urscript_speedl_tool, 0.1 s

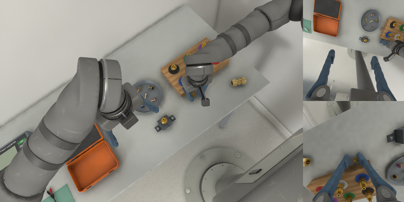R 50 846 338, -1 100 0, -93 -1 -37, 26. L -135 552 148, 0 100 0, 77 0 63, 124. Camera 1665, -14 92 35, 99 15 0

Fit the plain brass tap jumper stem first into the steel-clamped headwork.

speedl(in_tool([0.008, -0.017, -0.001, 0.00, 0.00, 0.00]), a=5) # right
rq_move(202) # right
speedl(in_tool([0.000, 0.000, 0.000, 0.00, 0.00, 0.00]), a=5) # left
rq_move(0) # left
